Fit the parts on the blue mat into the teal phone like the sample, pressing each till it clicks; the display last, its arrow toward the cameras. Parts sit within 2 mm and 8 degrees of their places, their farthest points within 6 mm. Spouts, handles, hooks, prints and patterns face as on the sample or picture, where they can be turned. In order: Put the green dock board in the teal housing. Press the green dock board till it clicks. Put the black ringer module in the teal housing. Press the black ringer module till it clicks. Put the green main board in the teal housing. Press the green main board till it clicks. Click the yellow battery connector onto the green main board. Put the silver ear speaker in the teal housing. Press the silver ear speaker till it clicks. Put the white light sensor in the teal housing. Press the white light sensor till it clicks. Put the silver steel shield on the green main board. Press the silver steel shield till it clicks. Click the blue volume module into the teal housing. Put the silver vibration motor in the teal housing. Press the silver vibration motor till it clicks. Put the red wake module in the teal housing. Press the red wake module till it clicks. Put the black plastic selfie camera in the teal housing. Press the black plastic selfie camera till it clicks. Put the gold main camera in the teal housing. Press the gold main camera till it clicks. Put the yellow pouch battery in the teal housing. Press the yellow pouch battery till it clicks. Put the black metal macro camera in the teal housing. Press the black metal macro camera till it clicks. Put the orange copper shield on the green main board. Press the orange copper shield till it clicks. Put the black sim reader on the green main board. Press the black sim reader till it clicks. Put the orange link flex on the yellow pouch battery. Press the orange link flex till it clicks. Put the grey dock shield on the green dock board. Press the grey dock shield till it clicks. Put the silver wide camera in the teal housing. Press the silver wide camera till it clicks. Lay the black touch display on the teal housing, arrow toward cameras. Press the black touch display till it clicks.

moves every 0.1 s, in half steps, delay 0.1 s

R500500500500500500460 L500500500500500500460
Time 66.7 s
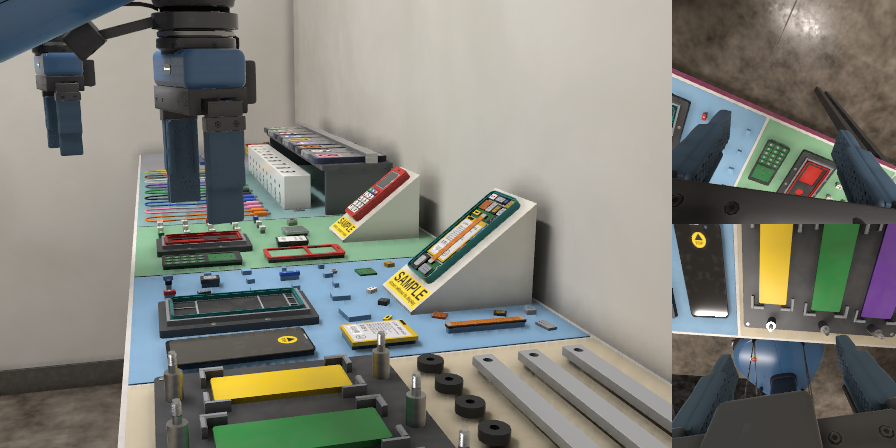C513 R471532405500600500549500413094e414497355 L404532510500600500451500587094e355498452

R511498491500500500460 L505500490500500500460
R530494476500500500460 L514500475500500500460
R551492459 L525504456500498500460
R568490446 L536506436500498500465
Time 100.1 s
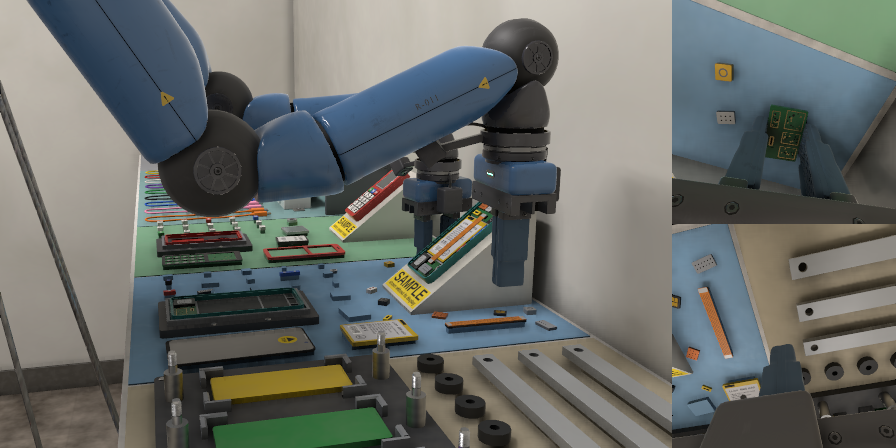C513 R545559438500600500522500403000e471524418 L537577524500600500592500539031e458517517

L461472489500502500500
L439482476500504500500
L422490461500506500500
L415496448500508500500
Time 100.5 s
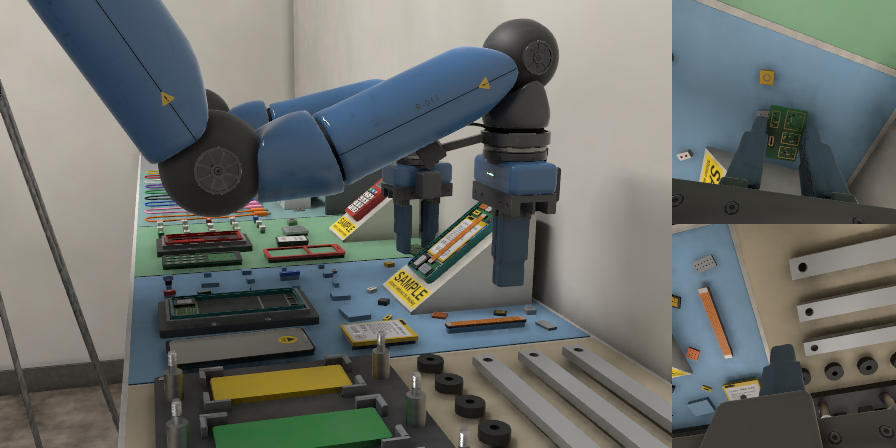C513 R545559438500600500522500403000e471524419 L527572520501600500593500538031e450523515

L414500440500508502500
L416500432500506502500
L421502429500506502500
L423502427500508502500
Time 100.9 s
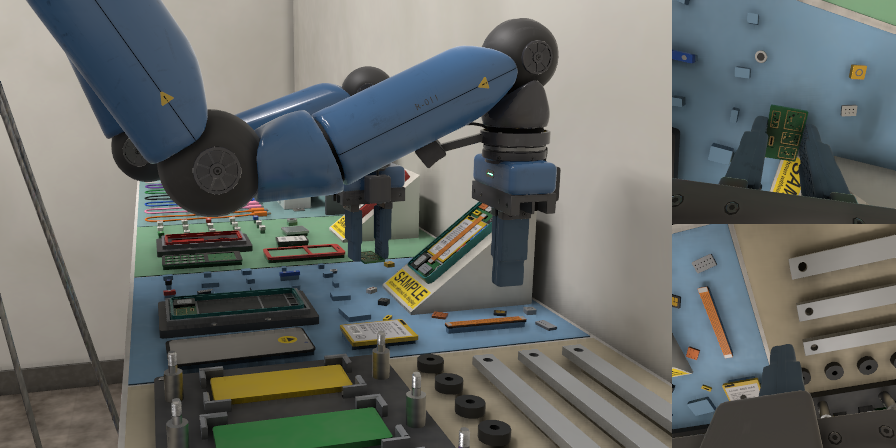C513 R545559438500600500522500403000e471524419 L509572507500600500594500533031e433531511

L423500425500508500500
L425500423498506500500
L427502423498506502500
L433502427500506502500
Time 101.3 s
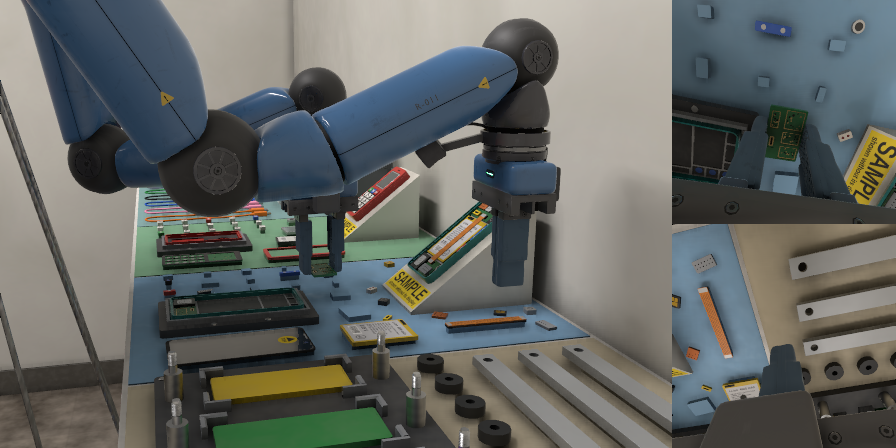C513 R545559438500600500522500403000e471524419 L492572491501600500596499528031e418535508

L440502434500506500500
L455506449
L472508466498502502500
L487504483498502502500
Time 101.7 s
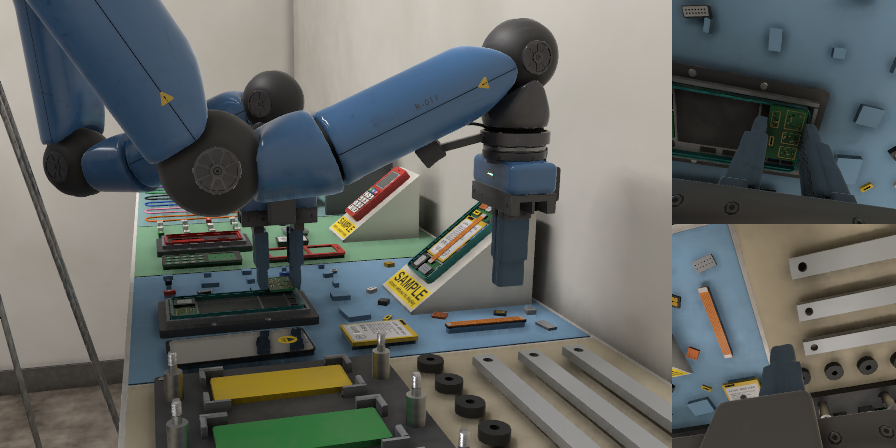C513 R545559438500600500522500403000e471524419 L480573479501600500597499524031e409536509

hold
hold
hold
L500506498
L500512498
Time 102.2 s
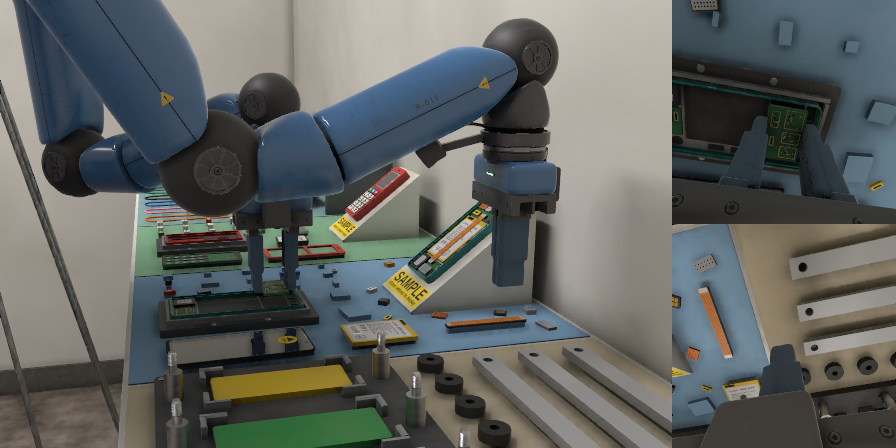C513 R545559438500600500522500403000e471524419 L479573478500600500597500524031e409536509

L500514500
L500514500
L500512500
L500508500500498500510
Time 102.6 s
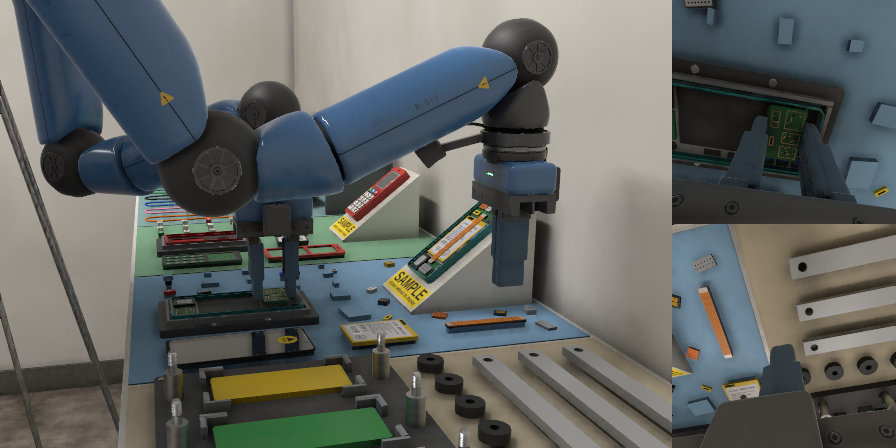C513 R545559438500600500522500403000e471524418 L479576477500600500597500524031e408536509

L500502500500498500504
hold
hold
hold
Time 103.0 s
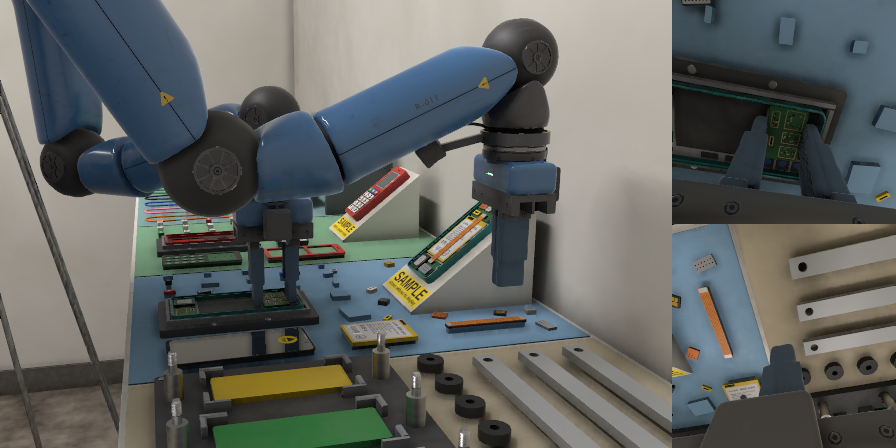C513 R545559438500600500522500403000e471524418 L479577477500600500597500525031e408536509

hold
hold
L500490500
L500482500500502500464
hold
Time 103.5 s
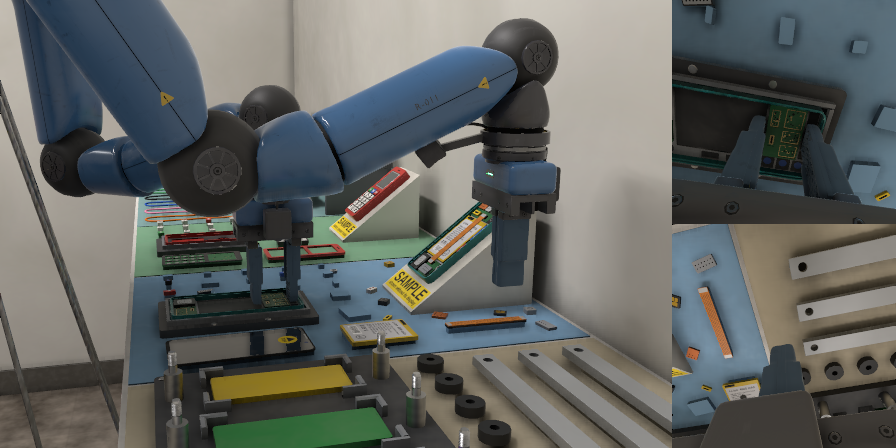C513 R545559438500600500522500403000e471524418 L479576477500600500597500525035e408536509

L498496500500500500500
L498500500
L500502500
L500508500
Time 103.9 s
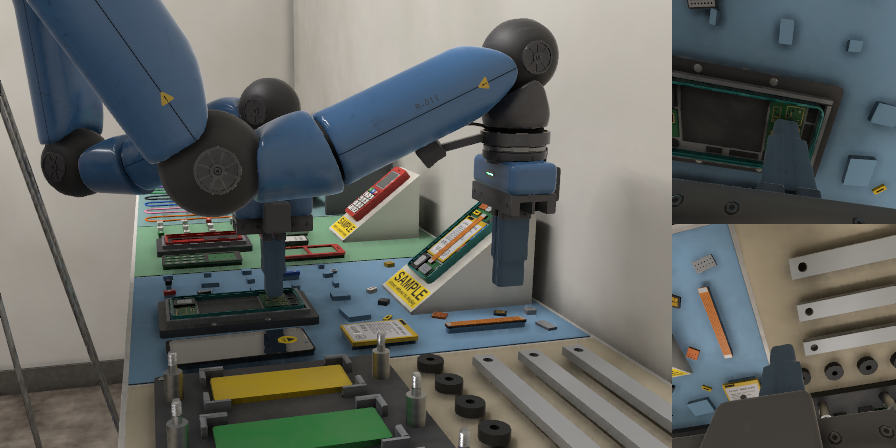C513 R545559438500600500522500403000e471524418 L479574477500600500597500524000e409536509

L500512500
L498516500
L500520500
L500526500
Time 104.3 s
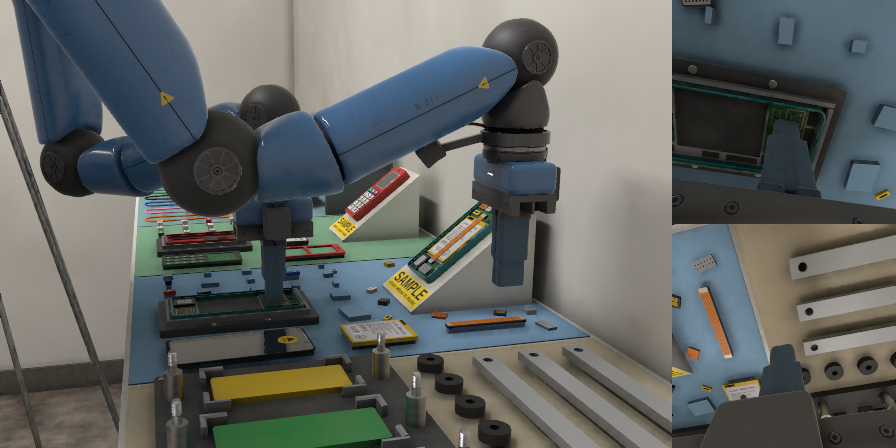C513 R545559438500600500522500403000e471524419 L479576477500600500597500524000e408536509

L500534500
hold
hold
hold
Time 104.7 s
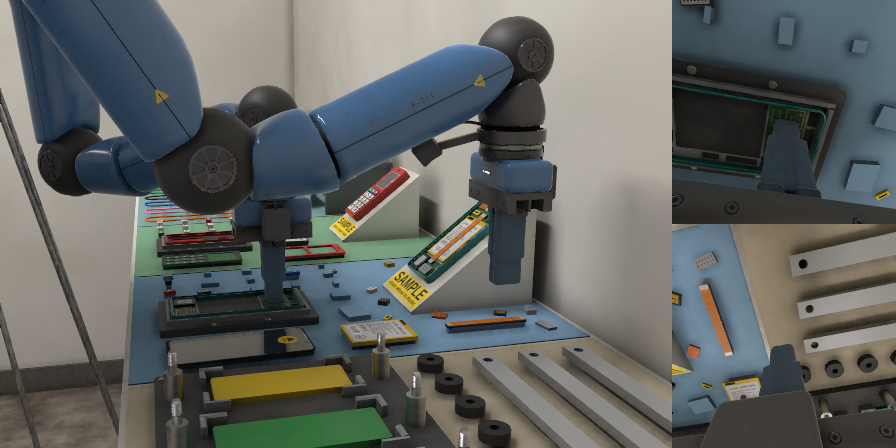C513 R544559438500600500522500403000e471524419 L479577477501600500597499524000e408536509

hold
L500516500
L500500500
L500486500
